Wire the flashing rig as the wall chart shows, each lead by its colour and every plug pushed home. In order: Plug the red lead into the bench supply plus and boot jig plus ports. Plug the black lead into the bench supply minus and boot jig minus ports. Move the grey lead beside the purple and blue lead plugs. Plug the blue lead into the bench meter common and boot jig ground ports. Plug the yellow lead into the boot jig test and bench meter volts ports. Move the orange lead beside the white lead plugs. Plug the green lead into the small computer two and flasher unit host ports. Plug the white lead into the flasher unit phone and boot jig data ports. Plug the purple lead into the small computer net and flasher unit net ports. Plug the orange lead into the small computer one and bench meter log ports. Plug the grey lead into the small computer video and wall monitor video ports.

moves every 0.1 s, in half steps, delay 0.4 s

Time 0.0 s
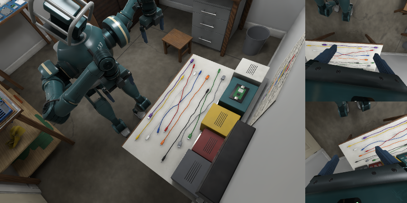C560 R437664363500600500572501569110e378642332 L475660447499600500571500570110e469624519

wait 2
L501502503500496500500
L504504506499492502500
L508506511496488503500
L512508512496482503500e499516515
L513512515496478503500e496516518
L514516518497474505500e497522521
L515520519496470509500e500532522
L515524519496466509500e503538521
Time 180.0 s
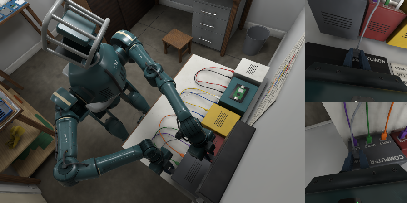C560 R486724284536589472560501580019e399654276 L530692295537589475559498581019e478653375

R496500503 L503504499
hold
hold
hold
R500500500500500500500 L500500500
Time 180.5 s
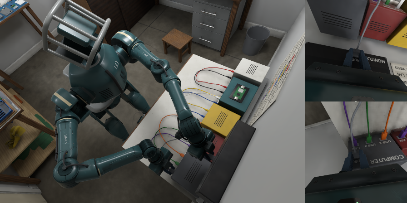C560 R486724284537588471560501580019e398654275 L530692295538589474559498581019e484652379

hold
hold
hold
R500500500500500500515 L500500500500500500514
R500500500500500500508 L500500500500500500508
hold
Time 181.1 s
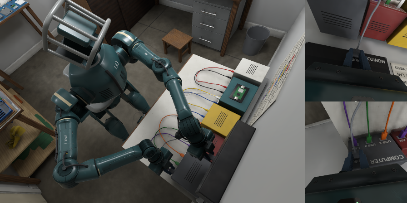C560 R486724284538588471559501580019e398654275 L530692295539588474559498581019e486652380

hold
R497498501 L498498499
R494490504 L497492501
R490474506 L494478508
R484452510 L485458517
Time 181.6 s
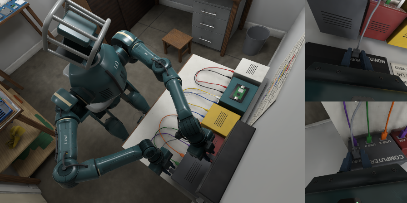C560 R486724284538588471559501580027e398654275 L530692295539588474559498581027e486652380

R473440514 L472446526
R464440514 L457448543
R457446510502500501540 L447460559500500500540
R451456510502500501540 L440474573500500500540
R446468510500500500540 L432484580500500500540
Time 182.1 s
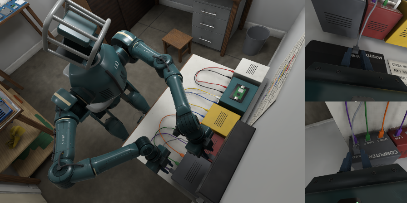C560 R483717286538588471559501580027e395652275 L528686297539588474559498581027e488649383

R444476511500500500538 L428490585500498500540
R445478509 L428492585499498502532
R445482509 L430494586
R445486509499498502500e447496499 L430496584
R445488509e446496501 L432496580
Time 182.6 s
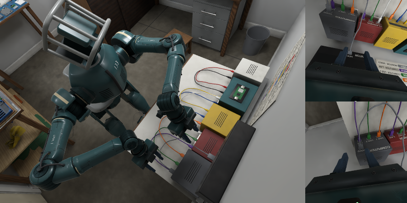C560 R470705289538588472559500581055e383647273 L512678314539588473559499581052e500639401

R450488507502500501500 L439498575
R464492505502500501500 L453498555
R479496503 L470500534
R490498502 L486502515
L497500505500500500500
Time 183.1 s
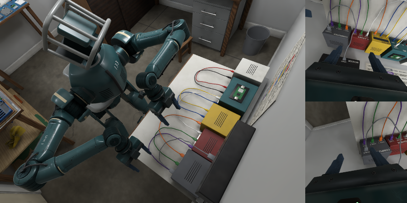C560 R455700291538588472558500581080e369646273 L493677336539588473558500581080e506633417

hold
hold
hold
hold
R501500498
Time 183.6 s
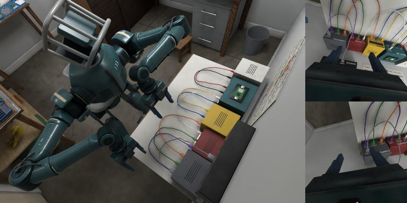C560 R451699292538588473558500581080e364647273 L487676343538588473558500581080e506632421

L501500498
hold
hold
hold
hold
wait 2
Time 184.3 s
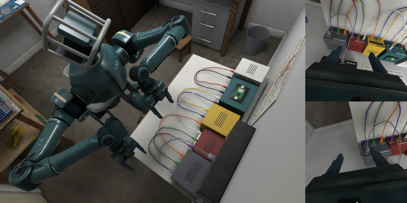C560 R451699292538588473558500581080e364647273 L488676342538588473558500581080e506632421

hold
hold
hold
hold
hold
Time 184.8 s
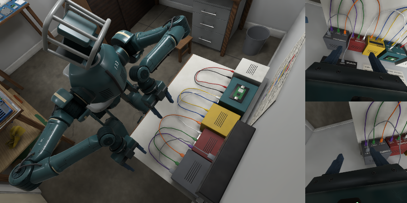C560 R451699292538588473558500581080e364647273 L488676343538588473558500581080e506632421

hold
hold
hold
hold
hold
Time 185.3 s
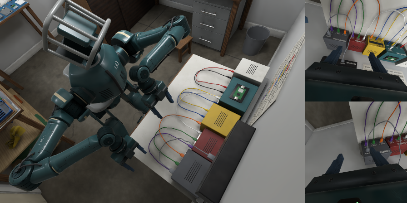C560 R451699292538588473558500581080e364647273 L488676343538588473558500581080e506632421

done
